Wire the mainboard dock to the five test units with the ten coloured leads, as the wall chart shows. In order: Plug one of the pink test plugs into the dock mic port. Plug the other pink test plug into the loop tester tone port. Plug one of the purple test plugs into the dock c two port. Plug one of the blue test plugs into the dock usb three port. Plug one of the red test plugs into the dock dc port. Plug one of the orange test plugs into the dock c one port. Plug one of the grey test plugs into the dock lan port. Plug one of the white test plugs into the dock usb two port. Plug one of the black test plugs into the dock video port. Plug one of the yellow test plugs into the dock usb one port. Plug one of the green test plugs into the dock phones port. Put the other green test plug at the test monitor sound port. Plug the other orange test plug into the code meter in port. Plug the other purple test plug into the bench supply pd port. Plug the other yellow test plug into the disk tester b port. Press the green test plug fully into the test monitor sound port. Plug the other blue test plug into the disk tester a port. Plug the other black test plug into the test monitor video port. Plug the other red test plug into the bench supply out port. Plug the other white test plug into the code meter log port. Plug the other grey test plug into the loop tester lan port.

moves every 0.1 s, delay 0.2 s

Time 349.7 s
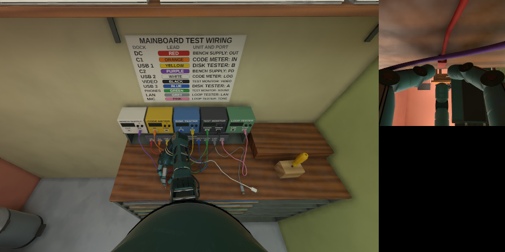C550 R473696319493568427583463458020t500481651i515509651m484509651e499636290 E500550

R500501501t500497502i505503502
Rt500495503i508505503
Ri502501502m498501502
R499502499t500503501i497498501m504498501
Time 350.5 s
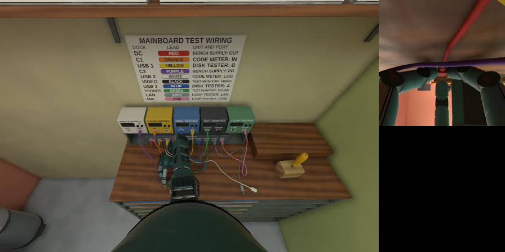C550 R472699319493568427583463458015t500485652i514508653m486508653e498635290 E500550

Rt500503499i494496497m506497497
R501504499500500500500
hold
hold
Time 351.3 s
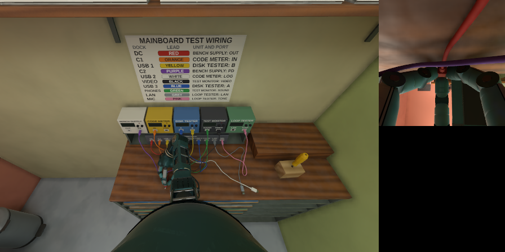C550 R472699318493568427583464458007t500486652i512507652m494504649e499636289 E500550

R483456518512485494500
R473459530517478492500
R461463531517475491500
R452466524515475491500t500508496i488493493m502499499
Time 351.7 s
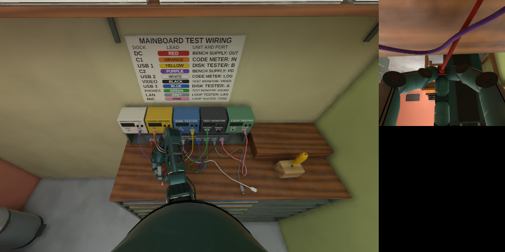C550 R468683320507578437587464465002t500487652i512507652m498501647e495638285 E500550

R447469519513475492500
R447470518512476494500
R452470521512475494500t500510495i486492492m504498498
R460471526513472494500t500511494i484491490m505497496
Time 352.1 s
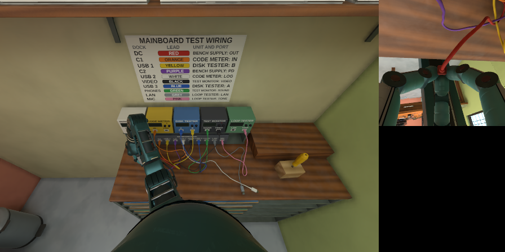C550 R450669330535586463590458489002t500486652i512507652m498501647e479629292 E500550

R473477527513470492500t500513493i482490489m507496495
R483484525512469491500
R489491521509469490500
R491495518507468489500
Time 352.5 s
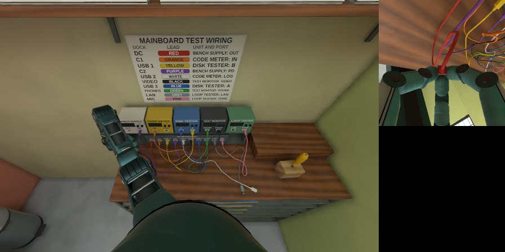C550 R436660340550586491586451513002t500487652i512507652m499501647e462616296 E500550

R490499516506467489500t500510495i485491491m504498498
R488500515505467490500t500509496i487492493m502499499
R488501515504467490500t500508496i488493493
R490501515503467489500
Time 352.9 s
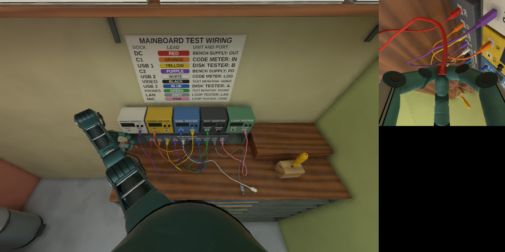C550 R431657349559575530561435544002t500487652i512507652m499501647e455612294 E500550

R491502514501467488500
R492502514500468487500
R491502513499468487500
R491503511498468486500
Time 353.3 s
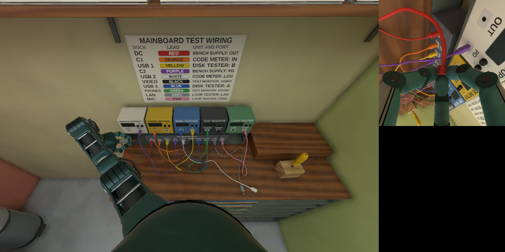C550 R427657356549565557525426563002t500486652i512507652m498501647e452612290 E500550

R491504509496468486500
R492506508495469485500
R492507509495469485500
R492507510494469485500
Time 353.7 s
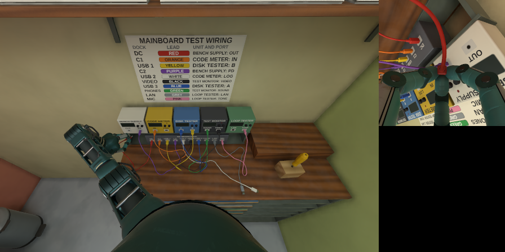C550 R423658361532560574480428567002t500486652i512507652m498501647e451614288 E500550

R493505512494469485500
R495503513493470485500t500509495i486492492
R496502511493472485500i487492492m501499499
R496502508494475485500i486492492m502499499
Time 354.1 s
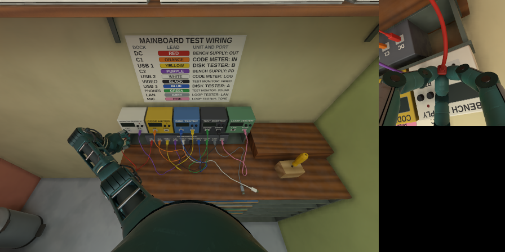C550 R419661366511561578439442554002t500486652i512507652m498501647e452616287 E500550

R498503506495479487500t500509496i487492492m501499499
R501503504496485490500i487492492
R502502502497492495500i487492492
R501500501499497498500
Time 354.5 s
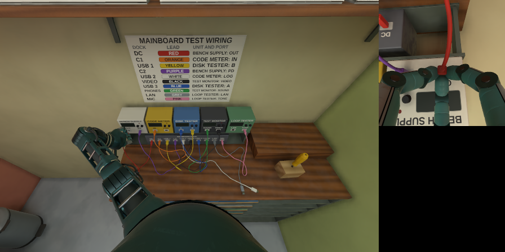C550 R418662369498567574415460533002t500486652i512507652m498501647e453616288 E500550

hold
hold
R499501501504501500500
R499502503507502501500
